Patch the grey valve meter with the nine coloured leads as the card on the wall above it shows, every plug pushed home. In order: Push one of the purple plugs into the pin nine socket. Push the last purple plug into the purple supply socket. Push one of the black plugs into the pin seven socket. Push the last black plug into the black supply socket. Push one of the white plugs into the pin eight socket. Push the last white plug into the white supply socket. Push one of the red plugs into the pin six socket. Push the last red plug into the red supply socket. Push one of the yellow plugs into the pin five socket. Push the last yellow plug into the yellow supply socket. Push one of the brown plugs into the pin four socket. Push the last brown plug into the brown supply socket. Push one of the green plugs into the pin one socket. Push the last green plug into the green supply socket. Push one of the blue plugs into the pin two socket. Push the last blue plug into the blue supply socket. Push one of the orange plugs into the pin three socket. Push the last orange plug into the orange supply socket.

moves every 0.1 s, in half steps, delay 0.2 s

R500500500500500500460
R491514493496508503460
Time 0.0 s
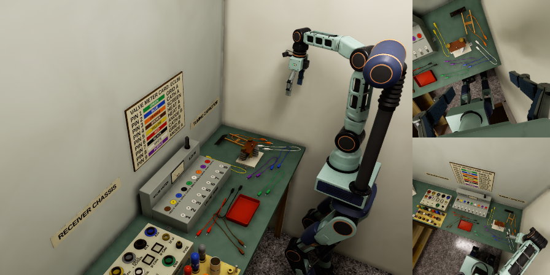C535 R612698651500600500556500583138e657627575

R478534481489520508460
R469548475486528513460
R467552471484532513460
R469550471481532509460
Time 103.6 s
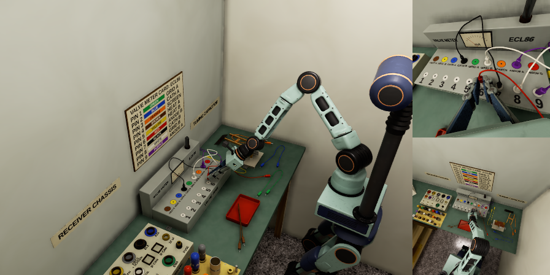C535 R506776574430571506507499600010e608656581

R500512498
R500510500
R500510500
hold
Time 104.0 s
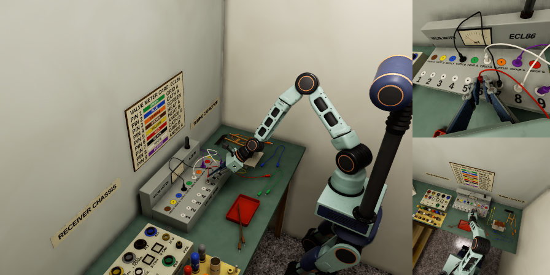C535 R506778574429570506507499600010e606658583

hold
hold
hold
R500510500
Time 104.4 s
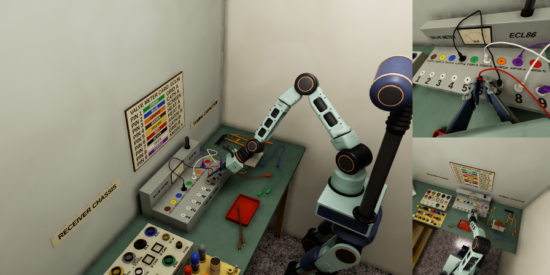C535 R507779574429571506507499600010e606659583

R500520500
R500526500
R498532500
R498530500
hold
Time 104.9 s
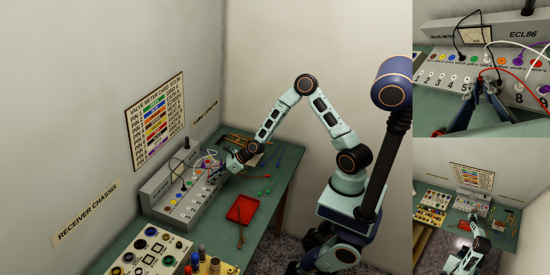C535 R507780574429570506507499600010e606661584

R498528502497500492500
R498526500498500490500
R498526500498500488500
R498524500498500488500
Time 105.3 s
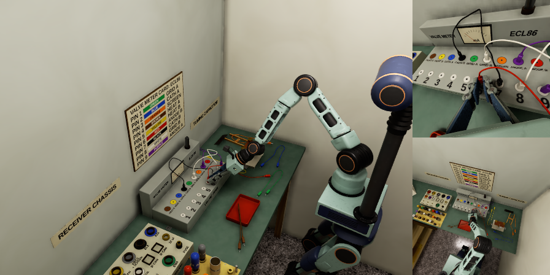C535 R506781574428569506507499600010e605662585

R498516500499500492500
R500506500500500498500
R500500500500500500500
R500496500500500502500
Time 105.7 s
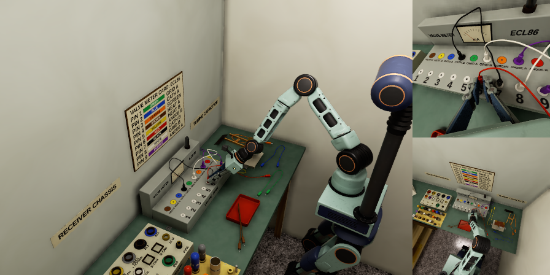C535 R506781574430571505507499600010e605660583

hold
hold
hold
R500496500500500500512
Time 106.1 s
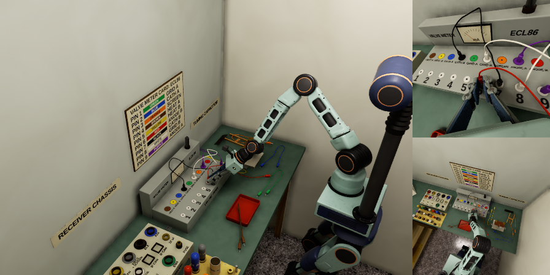C535 R506781574430571505507499600010e606660584

hold
hold
R502502500
R512492500
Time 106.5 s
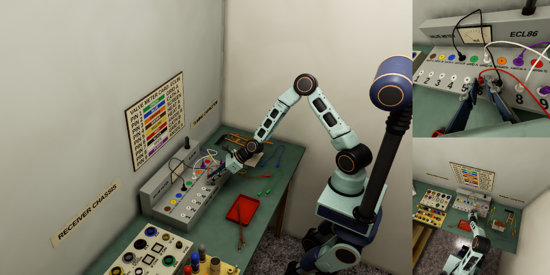C535 R506780574430571505507499600023e606660583

R530472499
R545460500501500494500
R551460503502500479500
R552466505502500467500
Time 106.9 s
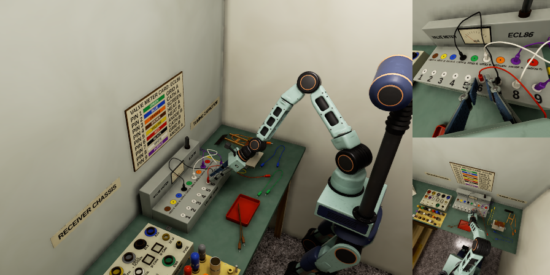C535 R512775574431572505507499600023e611654581

R548474510502498463500
R547482516502498463500
R548488520502500463500
R549494524501500461500
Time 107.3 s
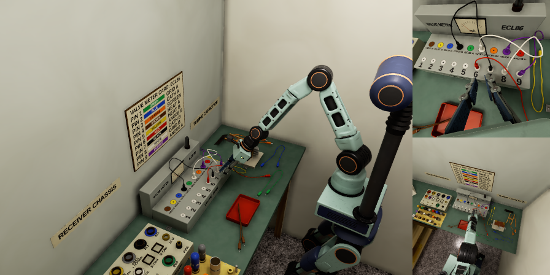C535 R523770576450587505505497600023e612641559

R550502528503500459500
R548510530503498459500
R546516531503498461500
R544520533501498461500
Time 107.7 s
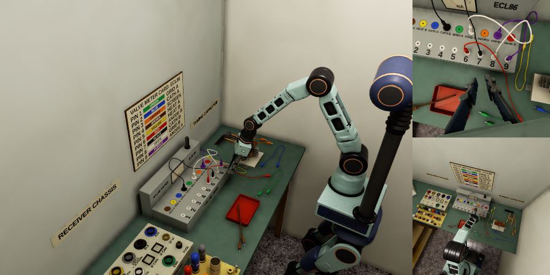C535 R533769581477597506503495600023e606641548

R544520531501498461500
R542522531501498461500
R542524531501498461500
R542526529500498464500
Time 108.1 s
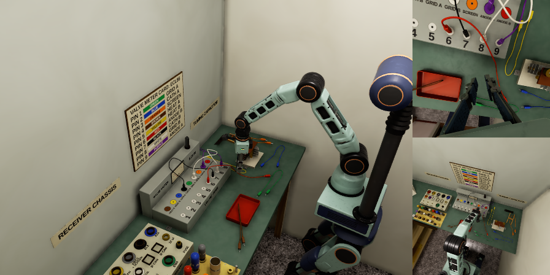C535 R543773588505600506500494600023e597647548

R542526529499498462500
R540526530499498462500
R540528530499498462500
R542528529500498464500
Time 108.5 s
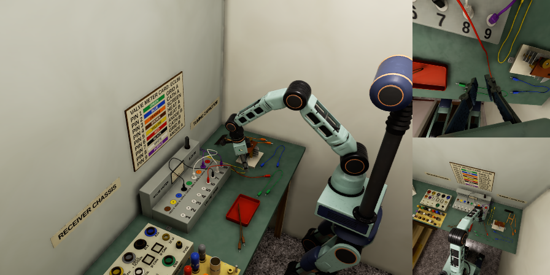C535 R552779594533594505497496600023e586658552

R542530529500500464500
R540532530498500464500
R540536530497498462500
R537532524499498470500
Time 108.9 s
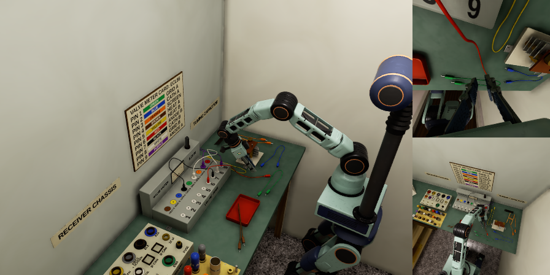C535 R560784600555584504496497600023e578669555

R532528521500500480500
R521518515500500490500
R509508507
hold
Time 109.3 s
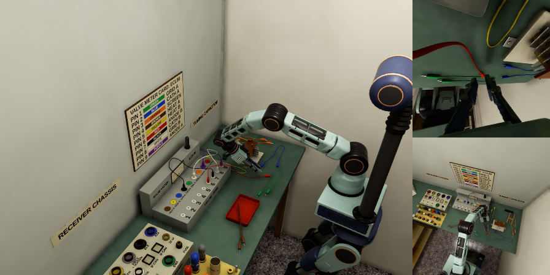C535 R567791605570571503495500600023e572685559

R500500500
hold
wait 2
R522508500500494500500
R545516500500490500500e503480483
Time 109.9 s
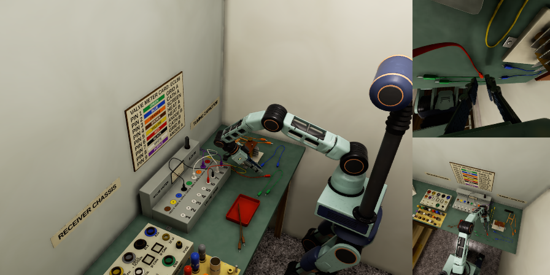C535 R568791605571571504495500600023e572686560

R551526501500490500500
R545534500500492500500
R527532501
R510524500500498500500
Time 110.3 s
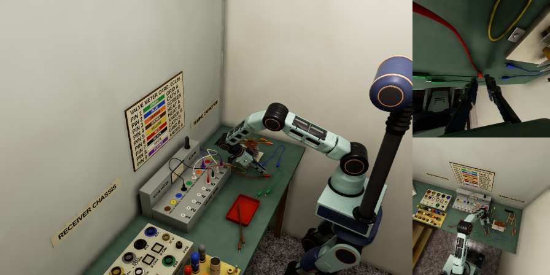C535 R576796605570571508489500599023e572684557

R502512500
R500506500
hold
hold
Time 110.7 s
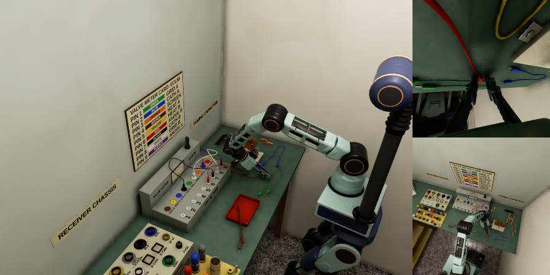C535 R579800605570571509487500599023e571685558

R500504500500500500490
R500504500500500500490
R500504500498500500490
R500504500498500500493
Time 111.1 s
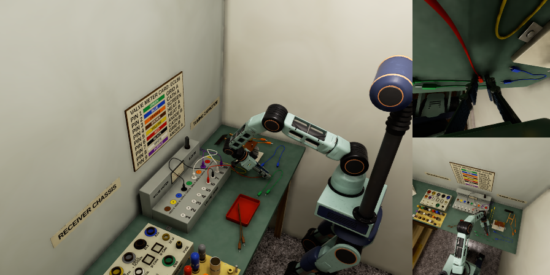C535 R579800606570570510487500599014e571685558

R500504500500500500487
hold
hold
hold
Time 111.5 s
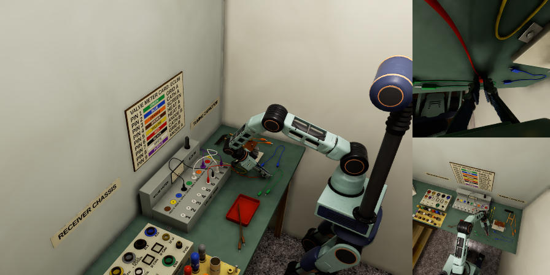C535 R579800606571570509487500599011e571685558

hold
hold
R500480498501500504500
R496454499505502507500
R480428501513504516500
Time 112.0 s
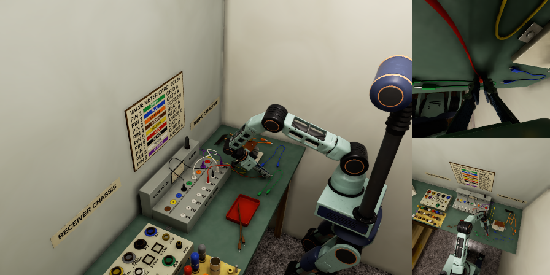C535 R579800606570570509487500599010e571685558

R464416502518506523500
R448416505519506529500
R442422506519508529500
R432426508519510529500
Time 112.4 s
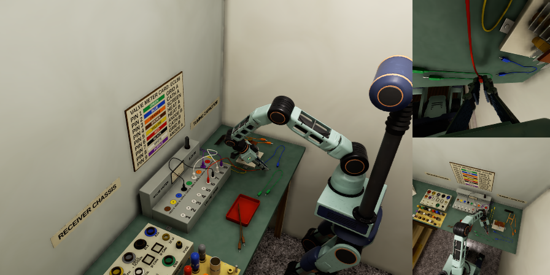C535 R575786606562577514490490599010e577671553

R430432508519510529500
R428436508518508531500
R428438508516508532500
R426438509516510532500
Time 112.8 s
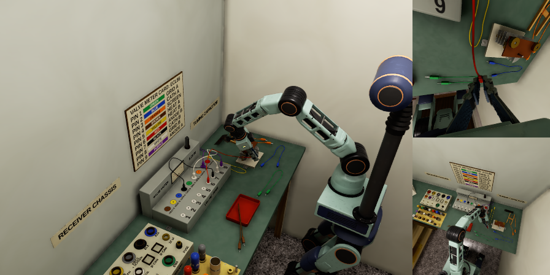C535 R559768608543587524502473596010e586656545

R424438509514510532500
R424440509514510534500
R426440509512510534500
R424440507510510535500
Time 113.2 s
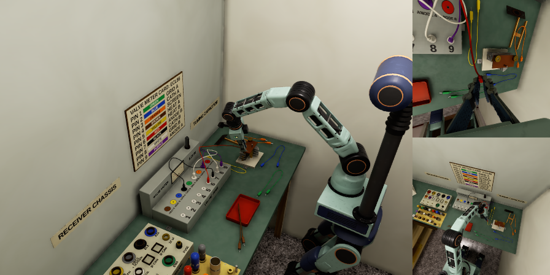C535 R543755610523592532516464592010e592651542

R424440509510510535500
R425444511508510535500e510488486
R421446510507510537500
R416456509506510535500
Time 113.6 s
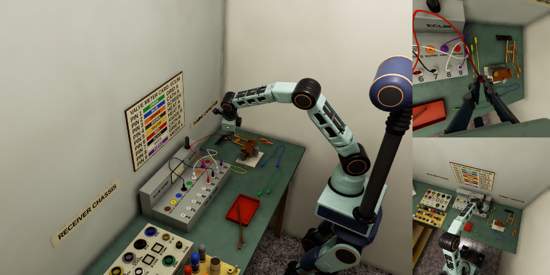C535 R527742612502592538533463587010e595647539

R419470510506510535500
R430512508504510536500
R452558504503508538500
R476590500501508538500
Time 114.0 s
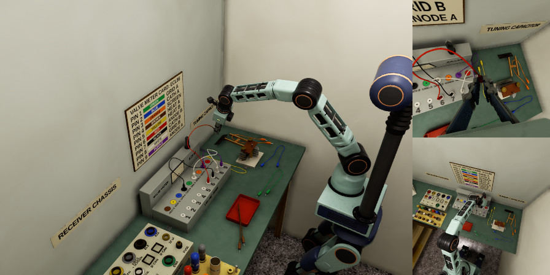C535 R512734614484589542547469583010e594648539

R493598497500508536500
R504602497498506537500
R506602497496506535500
R508596499495506531500
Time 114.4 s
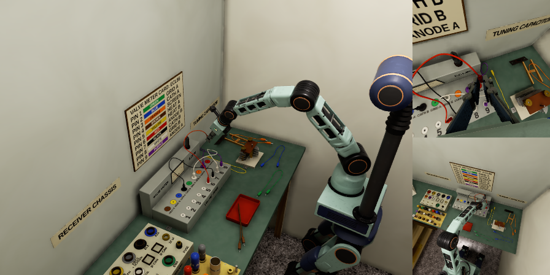C535 R505750614463581545559483579010e592649538

R506582499498504525500
R506558499498502513500
R504536499
R502520500
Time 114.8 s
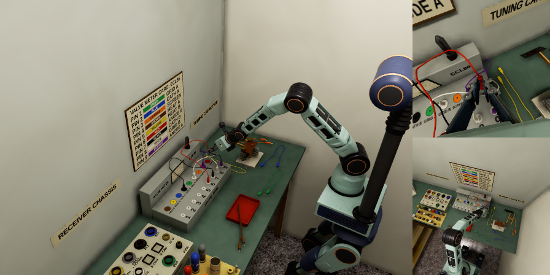C535 R505771614446571546564499577010e586656545

R500512500500500500500
hold
hold
hold
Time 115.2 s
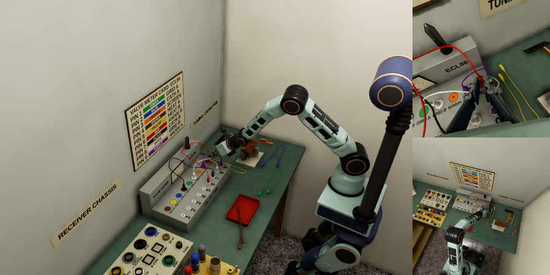C535 R506775614446571545564500577010e585657546

hold
hold
R496506499503500506500
R491512497506500509500
R493514497
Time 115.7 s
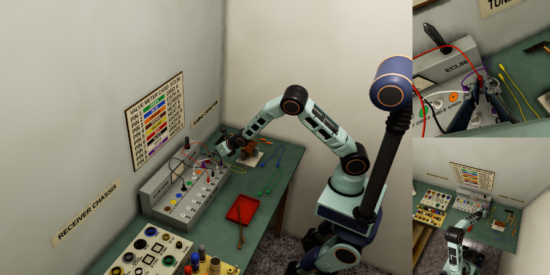C535 R505775614446570546564500577010e585657545

R498512498
R500512500
R500512500
R500512500
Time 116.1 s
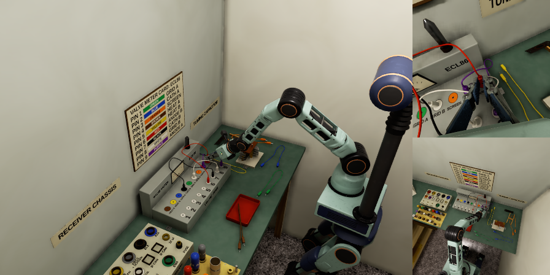C535 R504778614443567547564501577010e582660545

R500510500
R500508500500500500500
hold
hold
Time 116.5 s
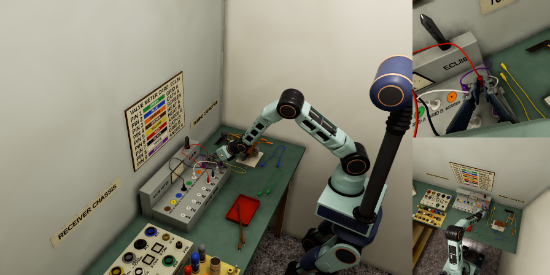C535 R505780614443567547564501577010e582661545

R500510500
R500518500
R500526500500500502500
R500532500502500502500
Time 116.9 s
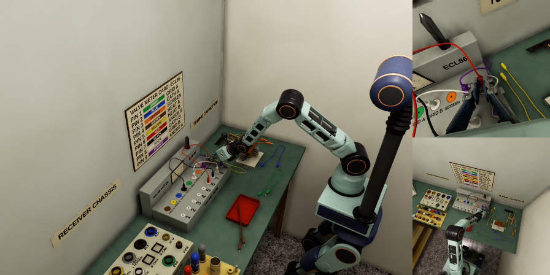C535 R505780613442566548564501577010e581662545

R500532500
R500528500497500494500
R500526500492500491500
R498526500492500489500
